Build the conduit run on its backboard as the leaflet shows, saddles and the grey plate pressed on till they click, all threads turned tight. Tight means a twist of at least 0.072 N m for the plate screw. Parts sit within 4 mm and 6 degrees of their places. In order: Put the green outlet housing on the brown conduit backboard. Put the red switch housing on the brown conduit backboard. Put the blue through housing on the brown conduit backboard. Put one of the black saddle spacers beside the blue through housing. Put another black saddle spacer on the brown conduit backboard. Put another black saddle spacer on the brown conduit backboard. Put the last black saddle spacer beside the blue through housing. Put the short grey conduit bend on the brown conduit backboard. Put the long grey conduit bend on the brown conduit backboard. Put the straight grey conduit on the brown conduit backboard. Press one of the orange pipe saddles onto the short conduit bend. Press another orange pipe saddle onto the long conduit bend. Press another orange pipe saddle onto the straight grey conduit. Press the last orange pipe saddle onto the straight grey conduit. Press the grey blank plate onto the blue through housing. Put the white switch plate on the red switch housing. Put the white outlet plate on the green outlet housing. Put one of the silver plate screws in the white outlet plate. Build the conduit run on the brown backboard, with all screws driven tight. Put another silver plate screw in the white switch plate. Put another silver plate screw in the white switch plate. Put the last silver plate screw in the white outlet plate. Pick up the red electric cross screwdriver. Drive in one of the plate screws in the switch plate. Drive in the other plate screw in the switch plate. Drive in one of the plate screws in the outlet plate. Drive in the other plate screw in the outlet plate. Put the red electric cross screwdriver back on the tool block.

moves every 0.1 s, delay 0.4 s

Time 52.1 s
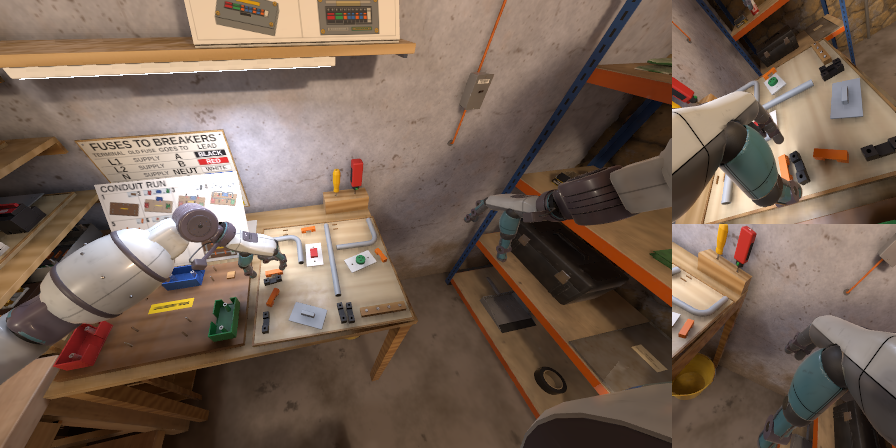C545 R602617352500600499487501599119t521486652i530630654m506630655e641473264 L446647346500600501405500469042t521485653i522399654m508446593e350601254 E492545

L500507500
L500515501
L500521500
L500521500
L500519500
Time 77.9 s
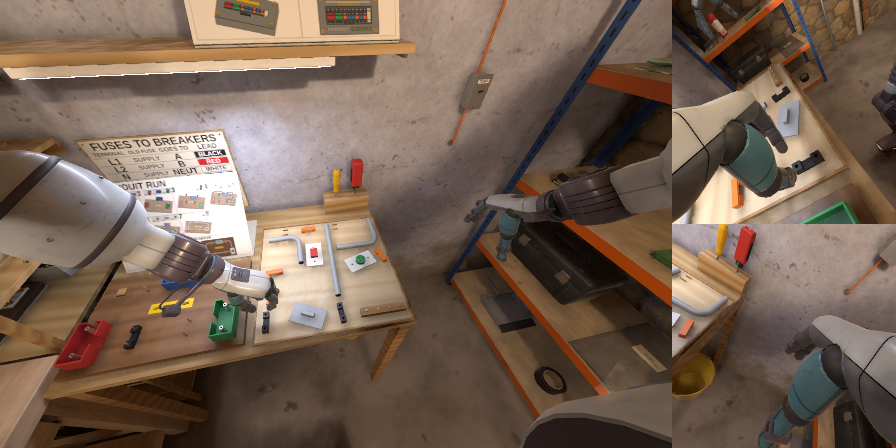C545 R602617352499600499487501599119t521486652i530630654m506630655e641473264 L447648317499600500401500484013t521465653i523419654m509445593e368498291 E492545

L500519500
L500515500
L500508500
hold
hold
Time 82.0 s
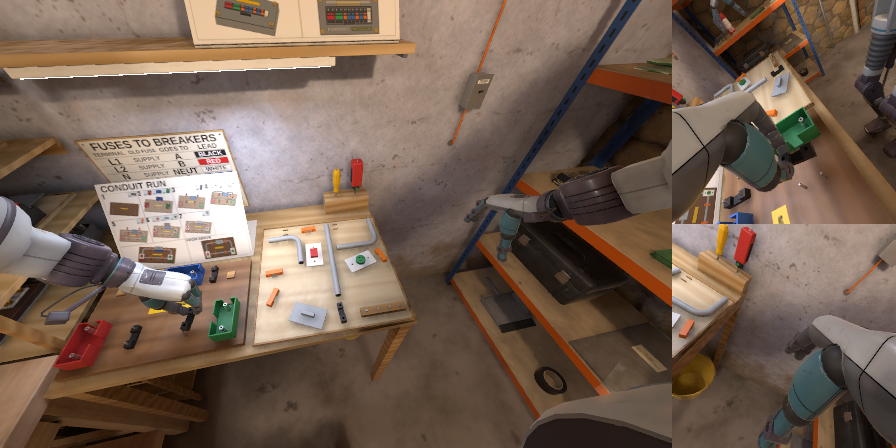C545 R602617352499600499487501599119t521486652i530630654m506630655e641473264 L400644314501600501402501482001t521456652i525426654m509444578e355490268 E492545

hold
hold
hold
L500502501500498501500
L500504501499494501500
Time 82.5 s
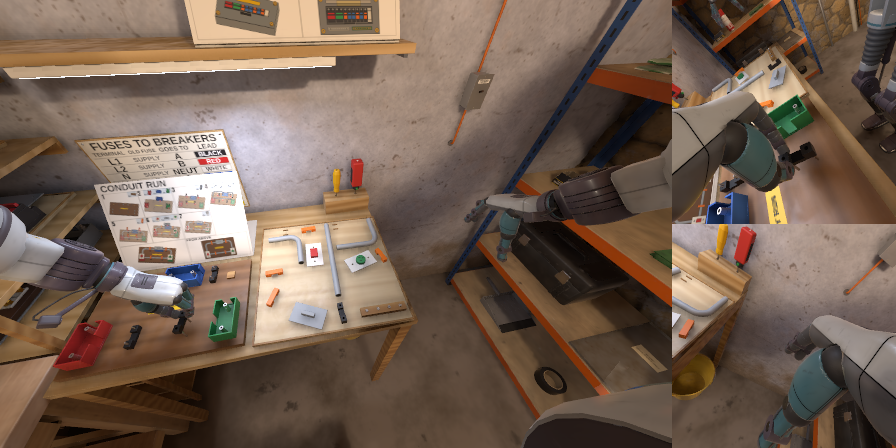C545 R602617352499600499487501599119t521486652i530630654m506630655e641473264 L396647313500600500402500482001t521456652i525426654m509444578e353492268 E492545

L500505500499493501500
L499505499
L500505500
L500506501
L500506501
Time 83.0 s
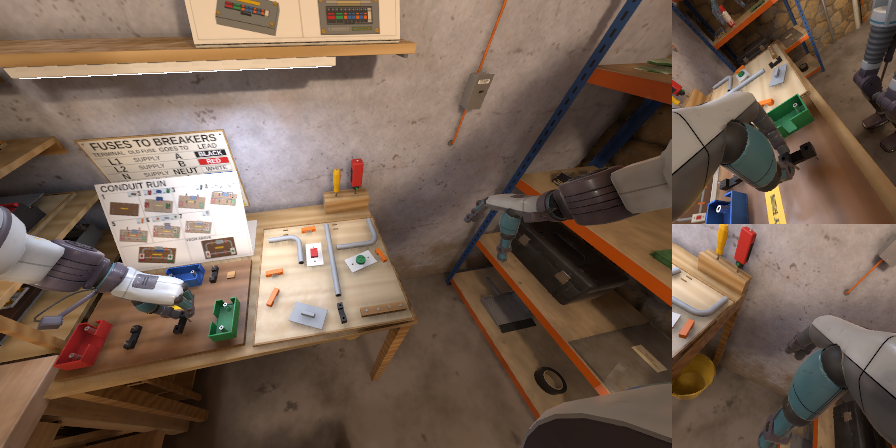C545 R602617352499600499487501599119t521486652i530630654m506630655e641473264 L396648313499600500402499479001t521456652i525426654m509444578e353492268 E492545

L500506500
L500506499
L500506499
L500506500
L500506501
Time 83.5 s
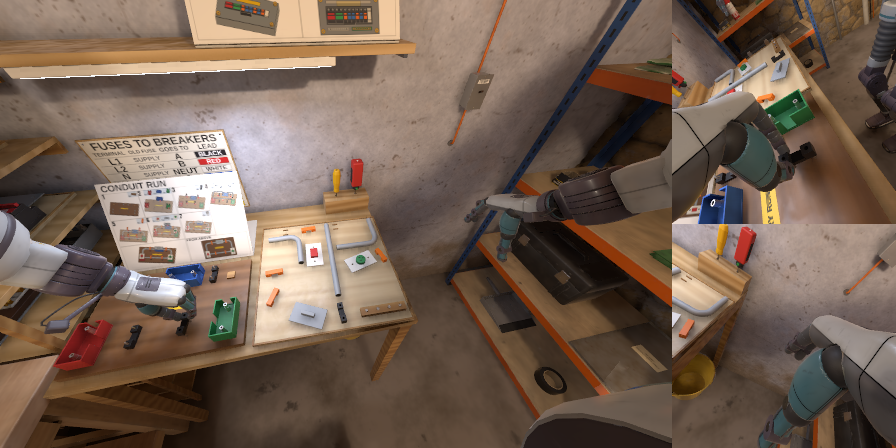C545 R602617352499600499487501599119t521486652i530630654m506630655e641473264 L395651314499600499403499475001t521456652i525426654m509444578e352495268 E492545

L500506500
L500506500
L500506500
L500505500
L500504500
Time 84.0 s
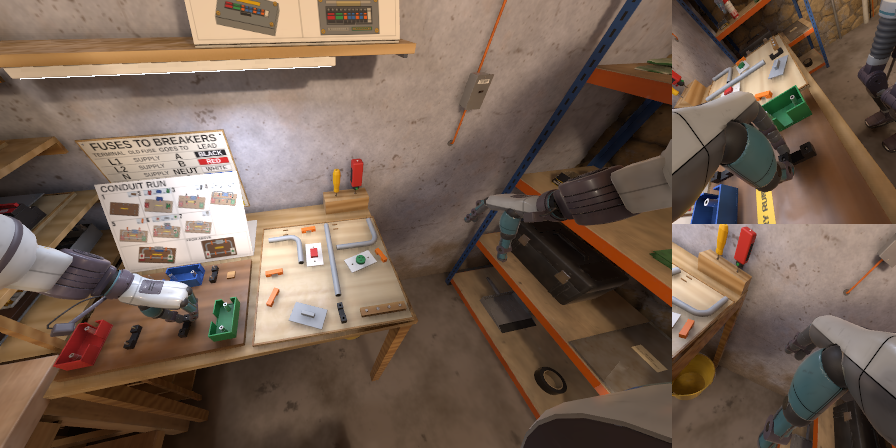C545 R602617352499600499487501599119t521486652i530630654m506630655e641473264 L395654314499600500403499475001t521457652i525426654m509444578e351498269 E492545

hold
hold
Lt503487496i501512496
Lt501496499i500504499
Lt500501500i501500500
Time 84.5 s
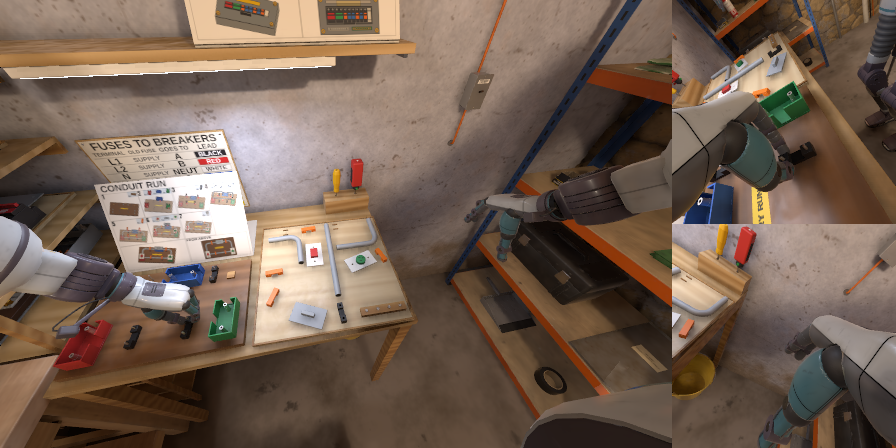C545 R602617352499600499487501599119t521486652i530630654m506630655e641473264 L395657313499600499403499475001t521457653i525426654m509444578e350500269 E492545

Li500499500
Li500499500
Lt500501500i500499500
Lt501503500i500497500
Li500496500
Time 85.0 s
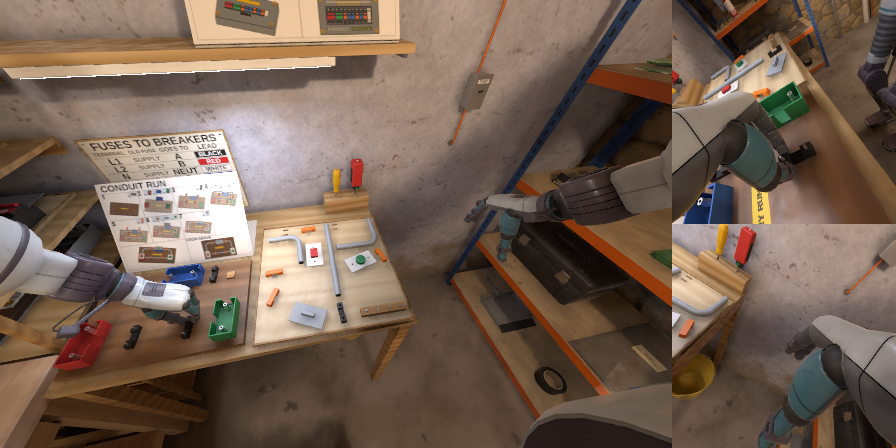C545 R602617352499600499487501599119t521486652i530630654m506630655e641473264 L395657313499600500403499475003t521458653i525425654m509444578e350500269 E492545

Lt500502500
Li499496501
L500498500
L500489500i499496501
L500477500t500501500i500498500m500501502
L501464501t500502500i500501500m500501507
L501457500i500501500
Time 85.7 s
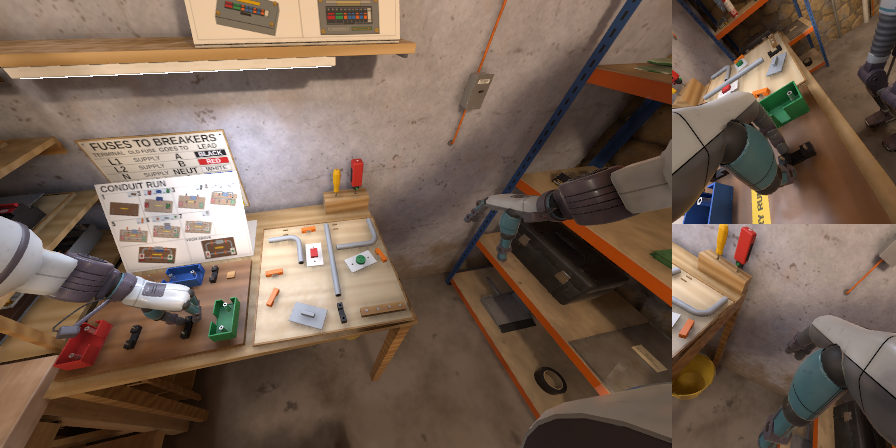C545 R602617352499600499487501599119t521486652i530630654m506630655e641473264 L395657313499600500403499475008t522462653i524423654m509444578e350500269 E492545

L500454500m500500507
L500456500i499499500m500498505e511464479
L500463501m500500503e505474477
L500473500m500500503e500485479
L499487499e500492489
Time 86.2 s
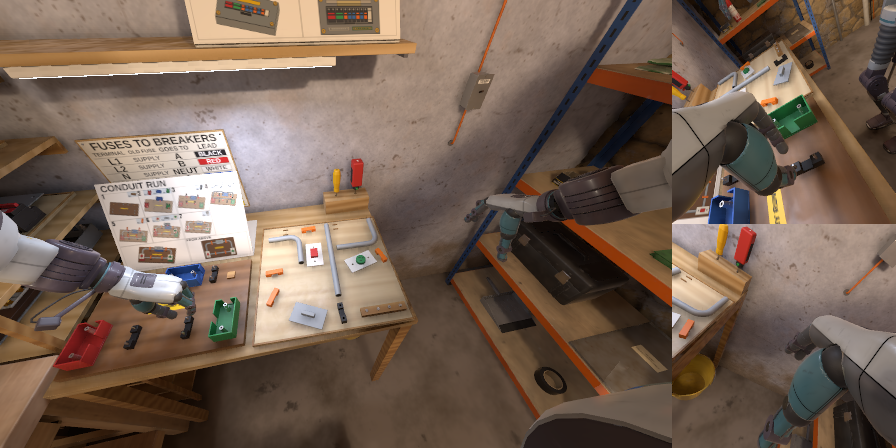C545 R602617352499600499487501599119t521486652i530630654m506630655e641473264 L395644314499600500403499475010t521463653i524420655m509445584e354489265 E492545

L499496500m500500502
Lm500500502
hold
Lm500501502
hold
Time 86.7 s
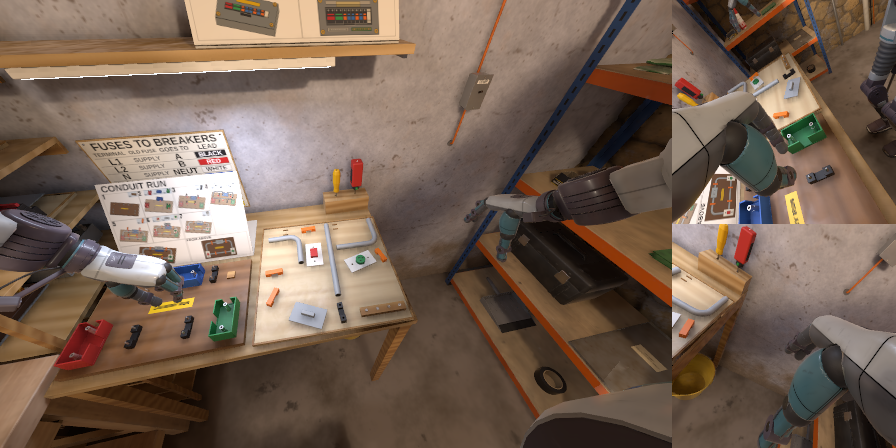C545 R602617353499600499487501599119t521486652i530630654m506630655e641473265 L395628314499600500403499475011t521463653i523419655m509445590e356477256 E492545

L499499500501500500500
L498500502502499500500
L497500504502498500500
L496499505503496500500
L495498506504495500500
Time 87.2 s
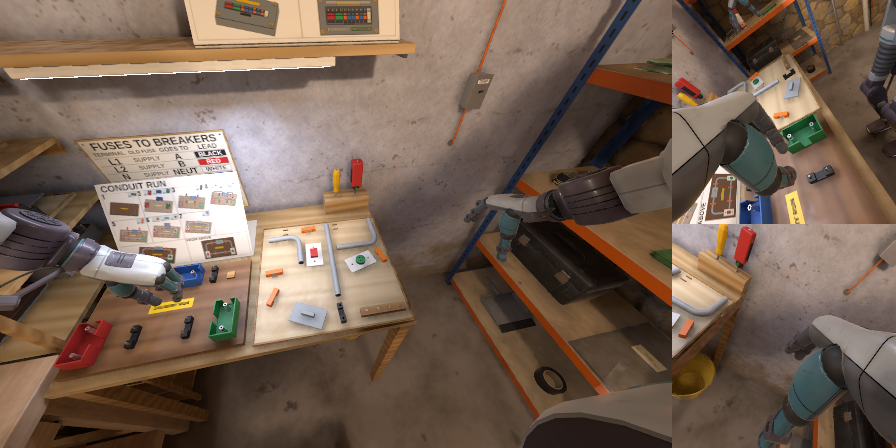C545 R602617353499600499487501599119t521486652i530630654m506630655e641473264 L395628314499600499403499475010t521463653i523419655m509445593e356477256 E492545

L493498507505495500500
L492498508506494500500
L491498509506493501500
L490498510507492501500
L489498511507491500500
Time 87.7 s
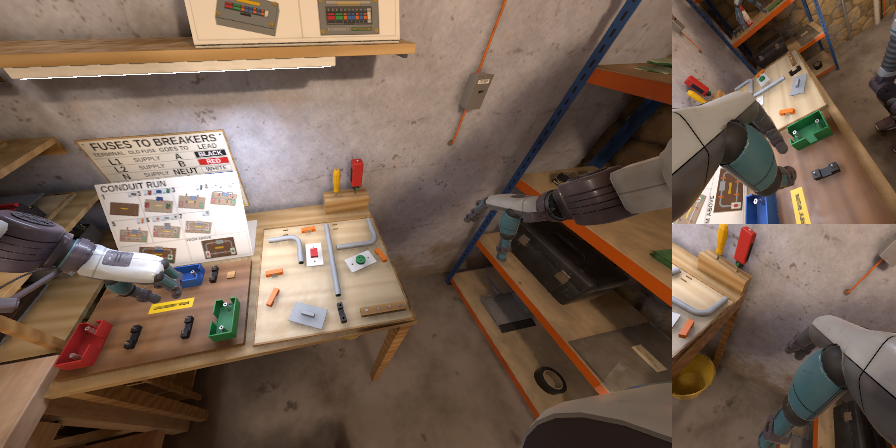C545 R602617353499600499487501599119t521486652i530630654m506630655e641473264 L394627316499600504404500471010t521463653i523419655m509446593e354478252 E492545

L488498511508490500500e485513475
L486497511508489500500
L486497512508489500500
L486498512508488500500
L486499512508487501500
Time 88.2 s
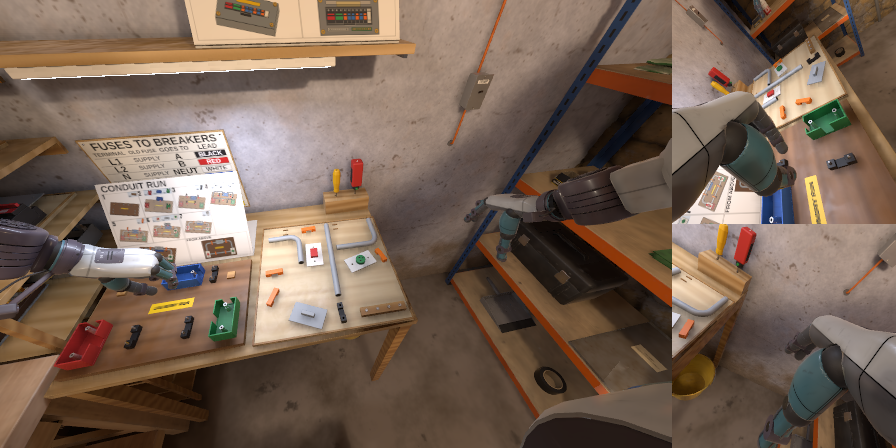C545 R602617353499600499487501599119t521486652i530630654m506630655e641473264 L389626321497599514409503459010t521463653i523419655m509446593e347483242 E492545

L486500511508487500500
L487500511508487500500
L488501510507486500500
L489502510506486499500
L492504509505486498500
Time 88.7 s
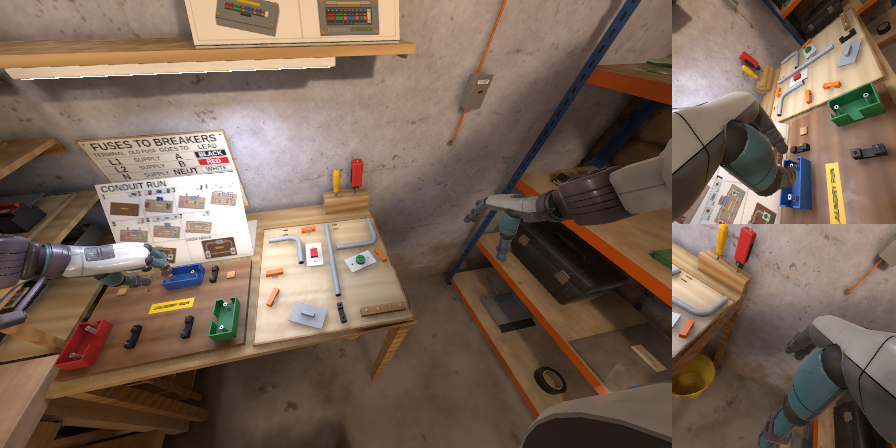C545 R602617353499600499487501599119t521486652i530630654m506630655e641473264 L382625328493596526419510442010t521463653i523419655m509446593e339492228 E492545

L494505509504487498500e487544474
L497507509503487498500e488548476
L500508509502488498500e490550481
L504508508502488498500e493552485
L508508508501489497500e495553487
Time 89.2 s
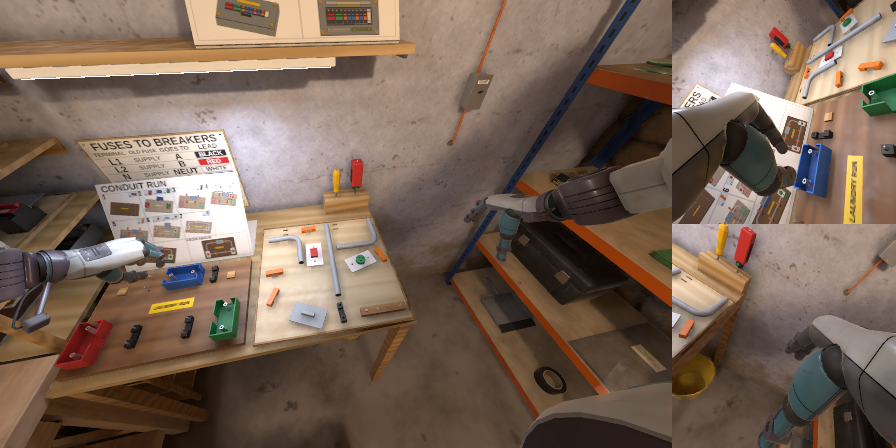C545 R602617353499600499487501599119t521486652i530630654m506630655e641473264 L375625333488593534435518426010t521463653i523419655m509446593e332509215 E492545

L513510508500490496500e496555492
L517509510499491496500
L521510509497492496500
L525510509496494496500e502552506
L529508509496496495500
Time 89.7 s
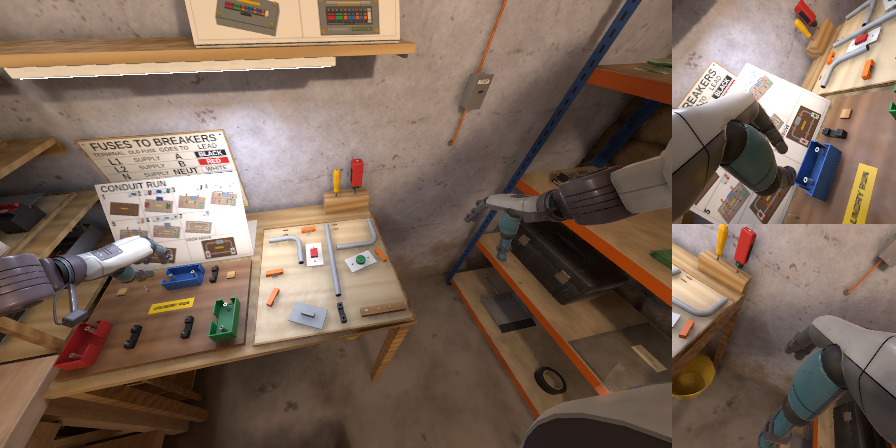C545 R602617352499600499487501599119t521486652i530630654m506630655e641473264 L376629337485593534453523415010t521463653i523419655m509446593e327533205 E492545

L533505510496497495500
L536505508496498496500
L539502508495499496500
L541500507495501496500
L542498507495502496500
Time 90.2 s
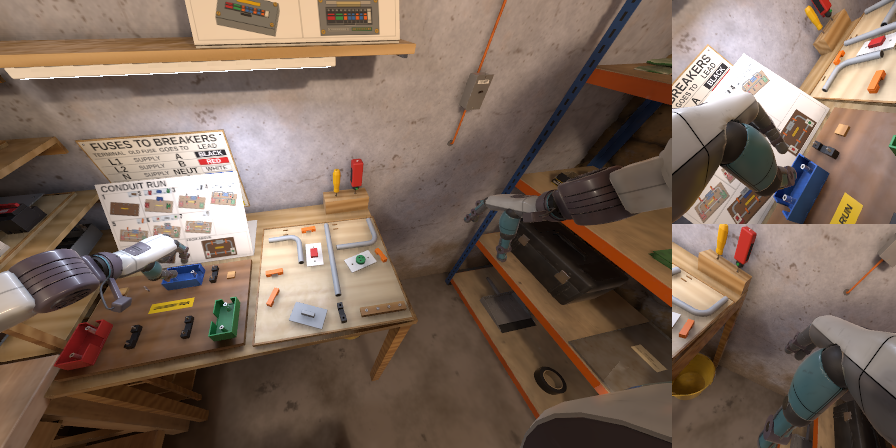C545 R602617352500600499487501599119t521486652i530630654m506630655e641473264 L387634342489596527466522409010t521463653i523419655m509446593e328559207 E492545

L543498505495503497500
L544495504495504497500
L543493503495506498500
L542491502495506498500
L541490501495507498500
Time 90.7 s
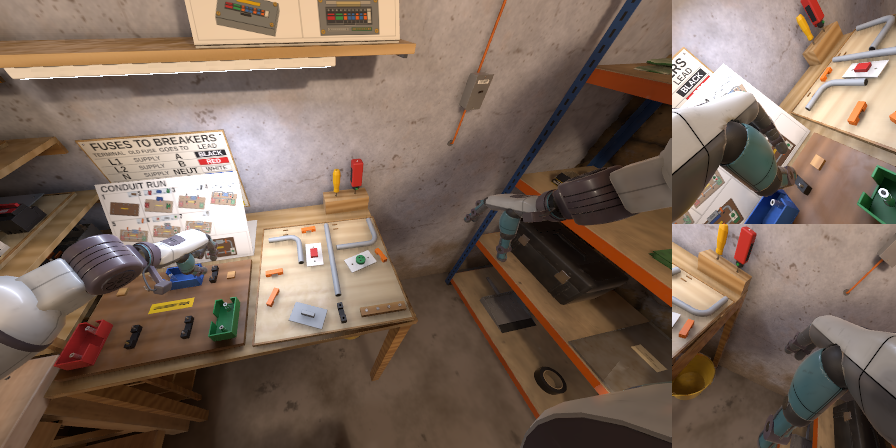C545 R602617353500600499487501599119t521486652i530630654m506630655e641473264 L407635345496598519468516407010t521464653i523419655m509446593e333583217 E492545

L540489500495507499500
L538488500496507499500e518521531
L535488498496507500500e519520529
L532489497497507500500e518516527
L530488497497507500500e516511526
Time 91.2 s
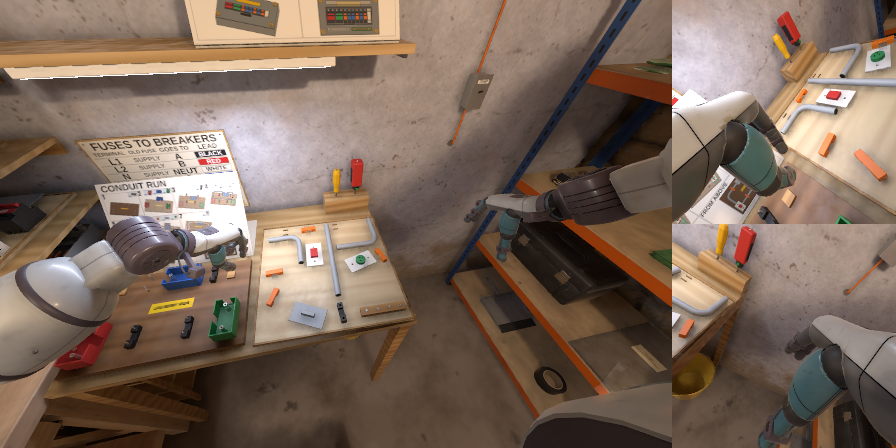C545 R602617353500600499487501599119t521486652i530630654m506630655e641473264 L428632346501599510460510409010t521464653i523419655m509446593e341597232 E492545

L527489497497507500500e515510524
L524489497498506501500
L521491496498505501500
L518492496499505501500
L514492497499504500500e509505514
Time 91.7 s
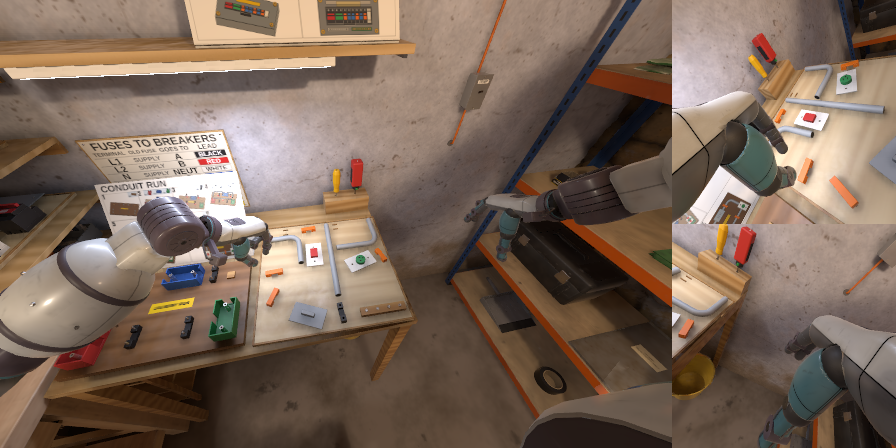C545 R602617353500600499487501599119t521486652i530630654m506630655e641473264 L446626344502600504449504414010t521464653i523419655m509446593e350606246 E492545

L512494497499504500500e509505511
L509496498
L506496500500502500500
L503499499
hold
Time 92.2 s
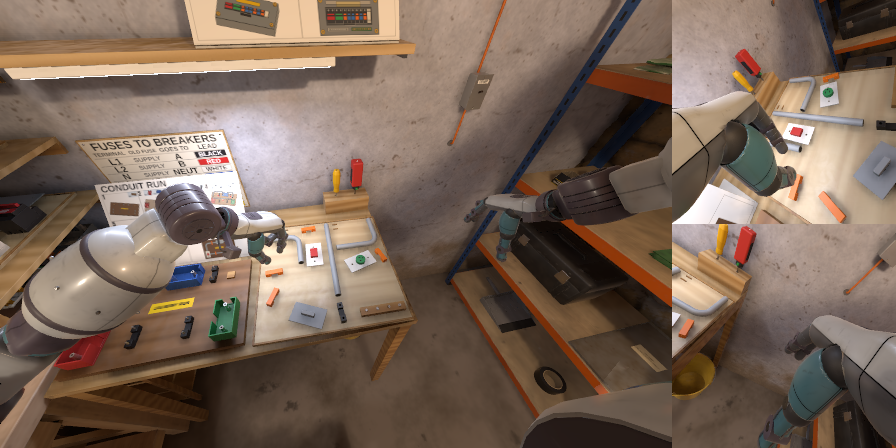C545 R602617353500600499487501599119t521486652i530630654m506630655e641473264 L456621342500600501441501419010t521464653i523419655m509446593e355608256 E492545

hold
hold
L508504496500497500500t500503500i500498500
L518508491500493500500t500506500i499495500
L527513486499488501500t500509500i499492500
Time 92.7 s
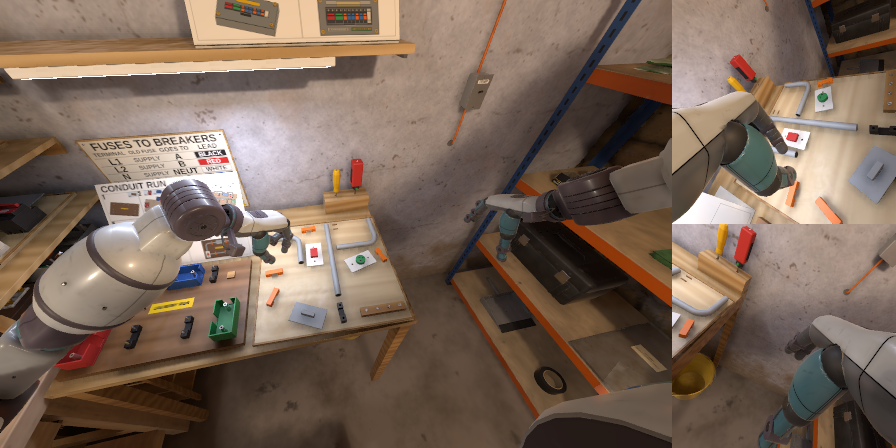C545 R602617353499600499487501599119t521486652i530630654m506630655e641473264 L459620342500600500439501421010t521464653i523419655m509446593e357609258 E492545

L531513485500484501500t500511500i499490500
L533515484500481501500t500511500i499489500
L534515483500480500500t500511500i499489500
L534515482500481500500
L534514483501481501500
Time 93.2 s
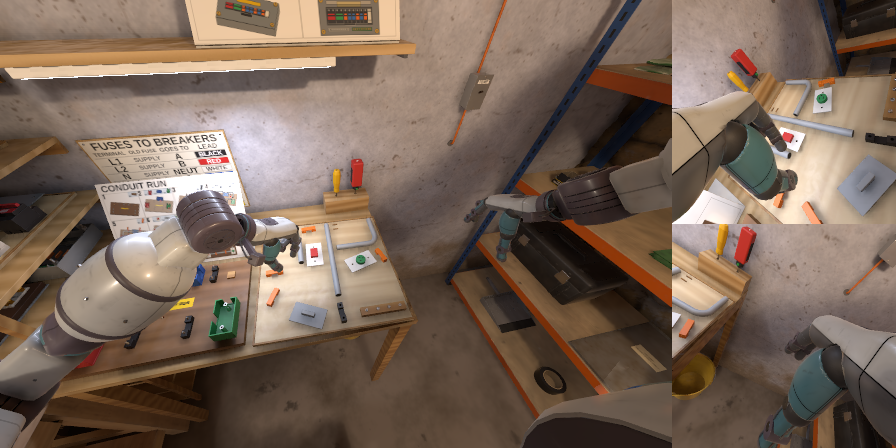C545 R602617353500600499487501599119t521486652i530630654m506630655e641473264 L466624338500600500449500414021t521471653i522413655m509446593e362614260 E492545

L534515483501480501500i500499500
L533516483500480501500
L533519483500480501500
L531519484500482501500
L523516488500486501500
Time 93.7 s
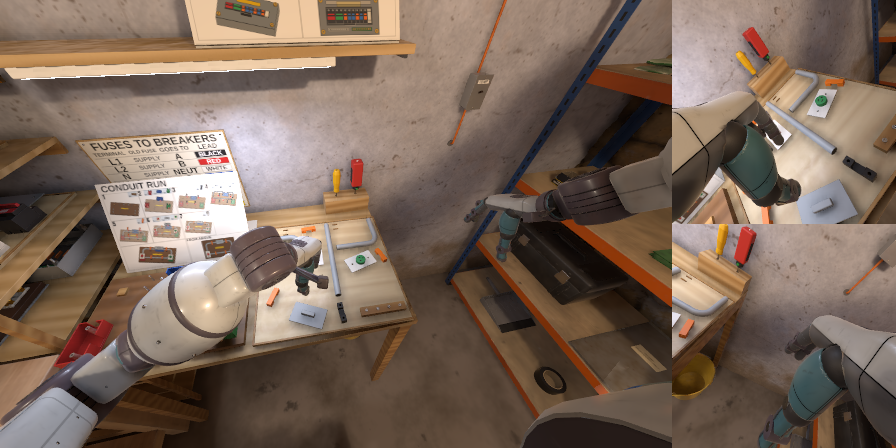C545 R602617353500600499487501599119t521486652i530630654m506630655e641473264 L482631330500600500480500402039t521483653i521401655m509446593e380629264 E492545

L514511493500491501500
L508508496500494501500e512504503
L507509497500495501500e508502503
L510508497500495500500e524517485
L510507497500495500500e549536456
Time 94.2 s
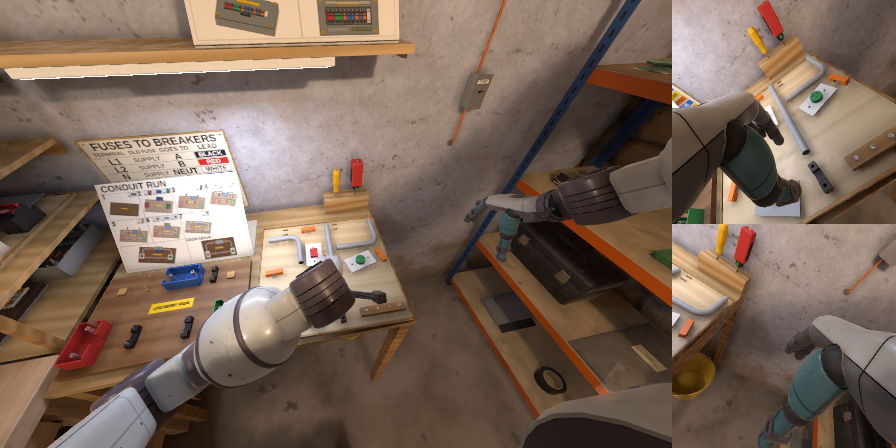C545 R602617353500600499487501599119t521486652i530630654m506630655e641473264 L496640322500600500510500401040t521483653i521401655m509446593e402642265 E492545

L508511494500494500500e556541442
L506517494500494501500e539527453
L504516496e517512475
L501510500501498501500
L499504501
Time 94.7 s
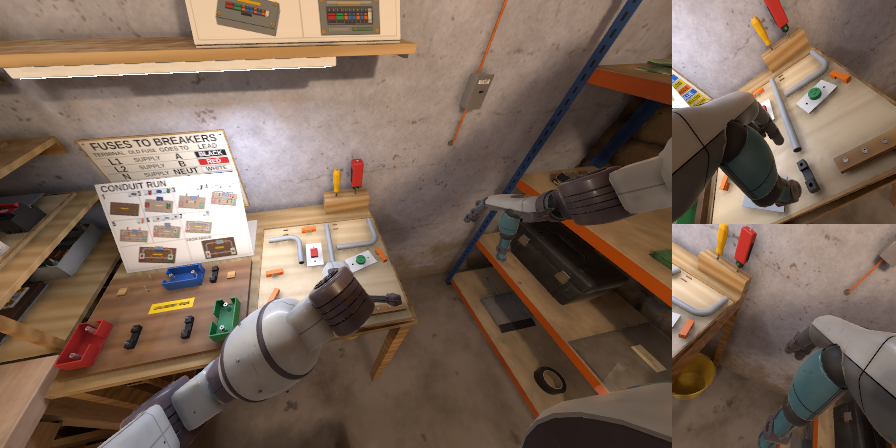C545 R602618353500600499487501599119t521486652i530630654m506630655e641473264 L501644321500600499519499402040t521483653i521401655m509446593e415649258 E492545

hold
hold
hold
hold
L500507500
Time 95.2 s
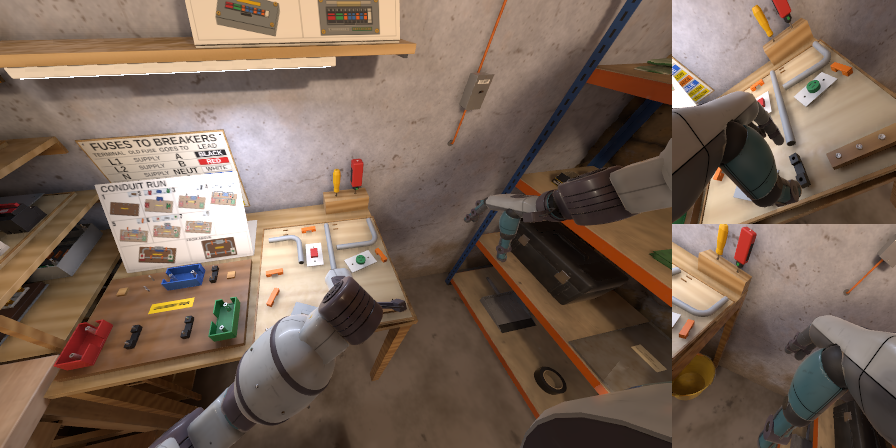C545 R602617353500600499487501599119t521486652i530630654m506630655e641473264 L502648319500600500524500403040t521483653i521401655m509446593e425656246 E492545

L500515499
L500521499
L500522499
L500519500
L500516500
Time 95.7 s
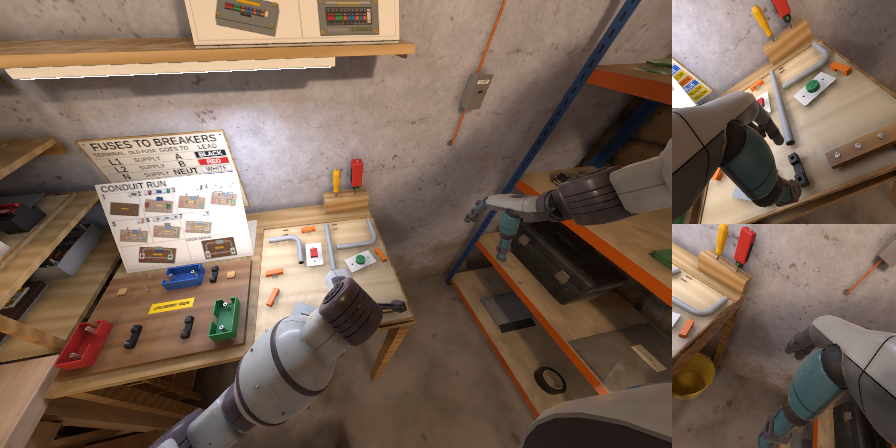C545 R602617353499600499487501599119t521486652i530630654m506630655e641473264 L502650320499600500524500403040t521483653i521401655m509446593e424657245 E492545

L500509500
hold
hold
Lt500496501i500504500
Lt500493501i500507500
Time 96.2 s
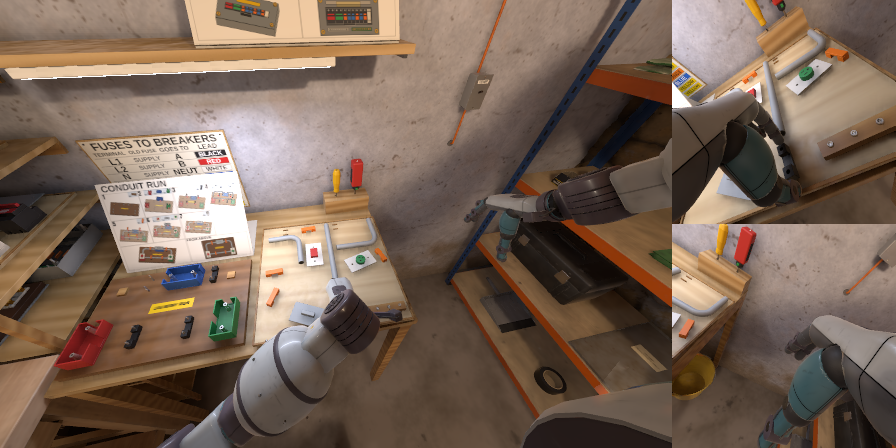C545 R602617353499600499487501599119t521486652i530630654m506630655e641473264 L502659319499600500524500403040t521484653i521401655m509446593e422658239 E492545

Lt501490500i501510500
Lt500499500i500501500
L499502501501500500500t501493499i501505499m500500499
Lt501485498i501512498m500501496
Lt502479497i503518497
L500502501i502516497m500500496
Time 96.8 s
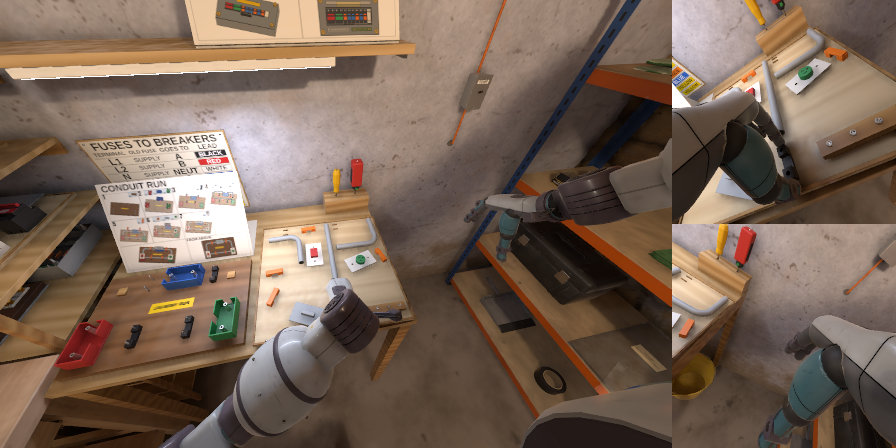C545 R602617353499600499487501599119t521486652i530630654m506630655e641473265 L502659319500600499524499403034t521481654i521407655m509446593e422658239 E492545

Lt501478497i502517497m500500496
Lt502478497m500500496
Lm500500496
Lm500500496
hold
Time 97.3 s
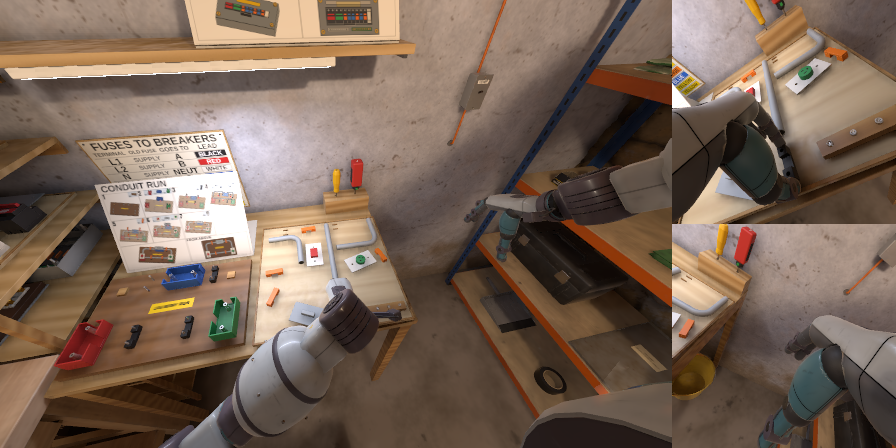C545 R602617353499600499487501599119t521486652i530630654m506630655e641473264 L502659319500600499524499403032t521480653i522409654m509446589e422658239 E492545

L499500501m500500496e496498503
L499491501
L498479502
L491468502i503518496m500498498
L479466503
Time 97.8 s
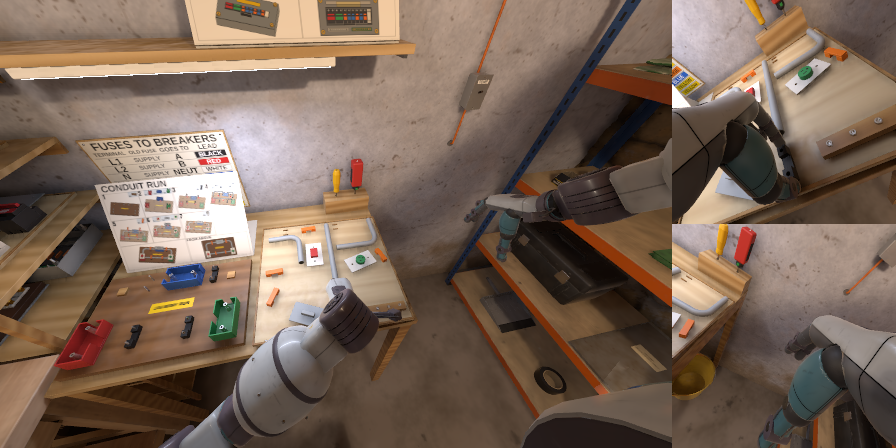C545 R602617353499600499487501599119t521486652i530630654m506630655e641473264 L502659319500600499524499403031t521480653i522409654m509446583e422658239 E492545

L463472505500501500500e477492509
L449481507e462490501
L441490508e454489491
L440495508e453487483
L441499508500501501500e452485479
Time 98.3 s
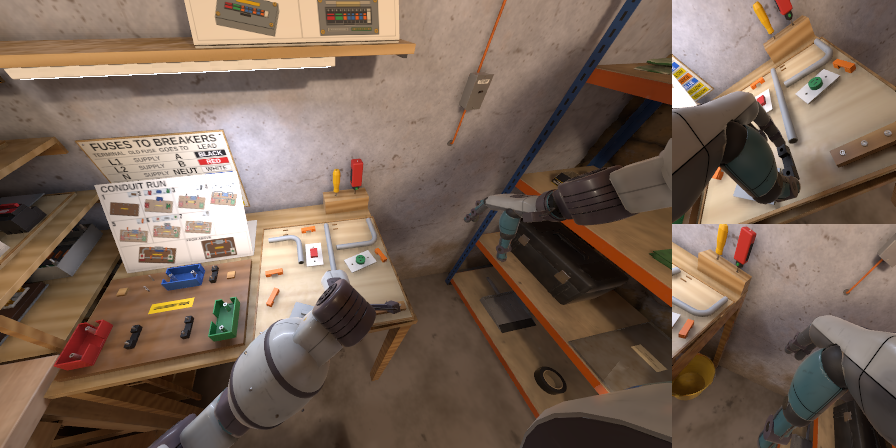C545 R602617353499600499487501599119t521486652i530630654m506630655e641473264 L498649320500600500524500403032t521479653i522408654m509444579e421656244 E492545

L441500508e452483477
L441501508e453482475
L441500509e454479475
L440500509500500500500
L440501508
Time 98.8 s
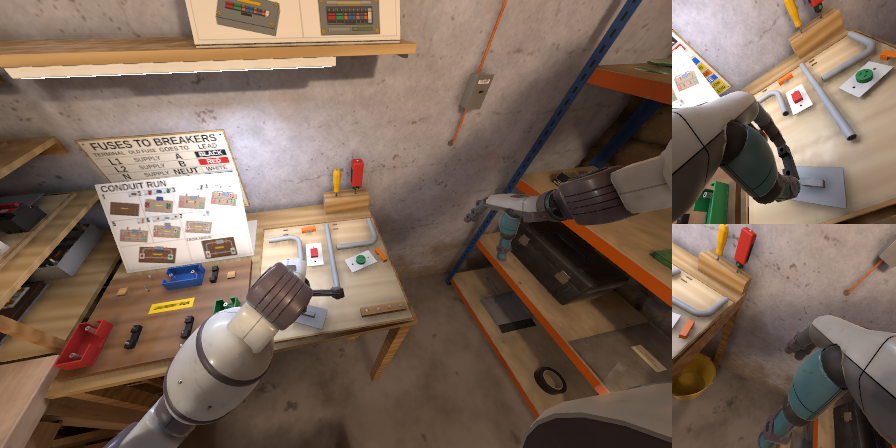C545 R602617353499600499487500599119t521486652i530630654m506630655e641473264 L471643324500600500523500403032t521479653i522408654m509444578e400650239 E492545

L441501508500501500500
L441500508
L441500508
L440500508
L440500509
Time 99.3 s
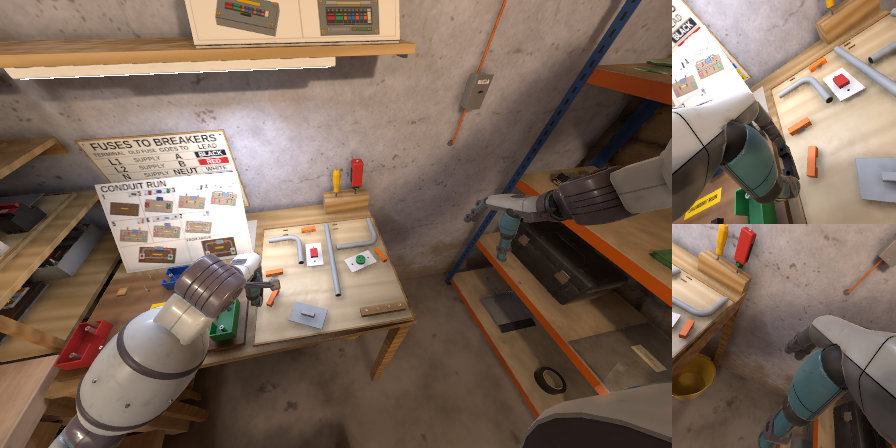C545 R602617353499600499487501599119t521486652i530630654m506630655e641473264 L441643328500600500522500402032t521479653i522408654m509444578e377640226 E492545

L440500509e471469477
L441501508501501500500e474470479
L441500508e478472480
L441501507
L440498509
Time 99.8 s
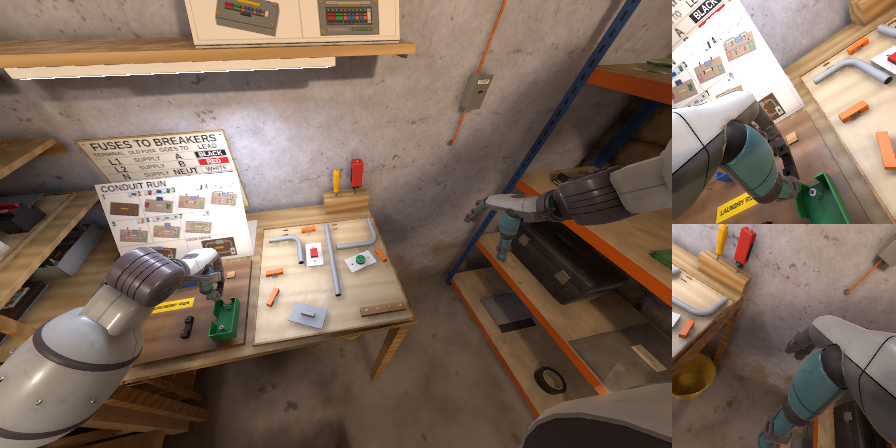C545 R602617353499600499487501599119t521486652i530630654m506630655e641473264 L411643333500600500521500402032t521479653i522408654m509444578e360626213 E492545

L440502508
L441503508500501500500
L442503508
L446506507
L459509506
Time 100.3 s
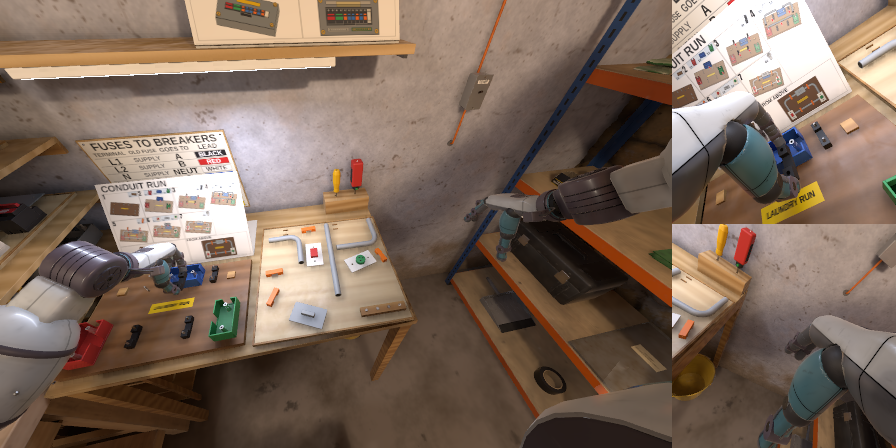C545 R602617353499600499487501599119t521486652i530630654m506630655e641473264 L381643337500600500520500402032t521479653i522408654m509444578e349612205 E492545

L473511504
L487507502
hold
hold
L501500500500500501500
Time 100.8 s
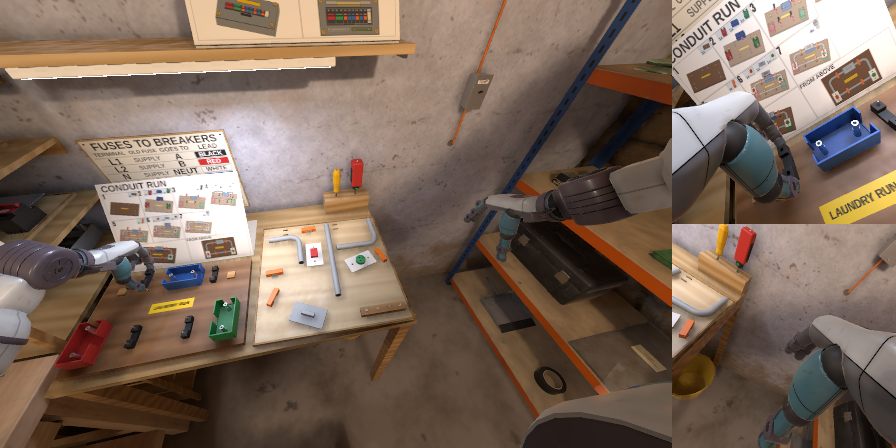C545 R602617353499600499487501599119t521486652i530630654m506630655e641473264 L354645341501600500519500402032t521479653i522408654m509444578e344605202 E492545

hold
hold
L500501501
L500503502500499500500
L500504502
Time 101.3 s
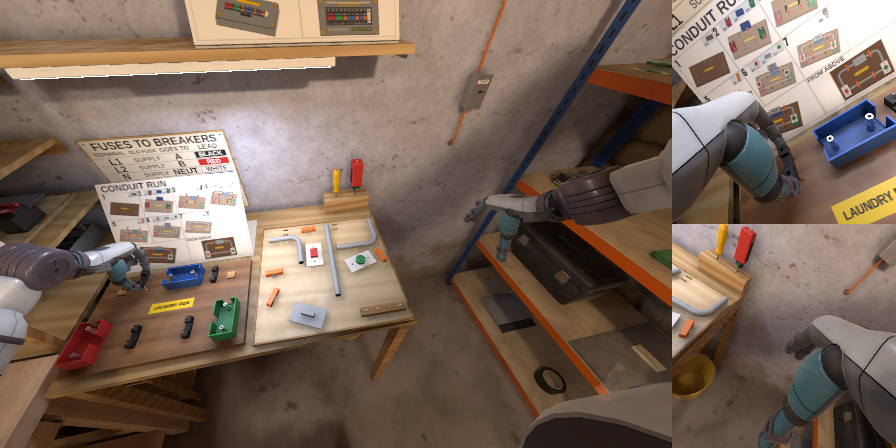C545 R602617353499600499487501599119t521486652i530630654m506630655e641473264 L350647341500600500519500402032t521479653i522408654m509444578e344605202 E492545

L499505501500499500500
L499506500
L500507500
L501506500
L500506500
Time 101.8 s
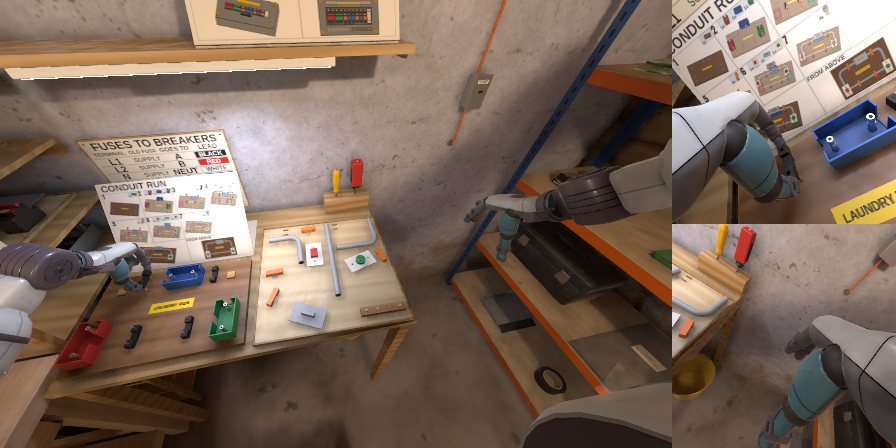C545 R602617353499600499487501599119t521486652i530630654m506630655e641473264 L350648342499600500520500402032t521479653i522408654m509444578e344605203 E492545

L500506500
L500506500
L500506500
L500506500
L500506500
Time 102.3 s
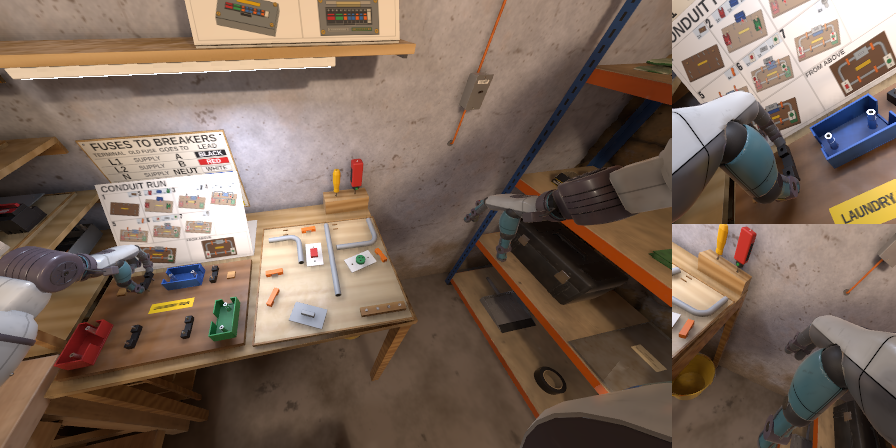C545 R602617353499600499487501599119t521486652i530630654m506630655e641473264 L350651342500600500520500402032t521479653i522408654m509444578e345607202 E492545

L500505500
L500506500t503480497i502518497
L500506500
L500505500
hold
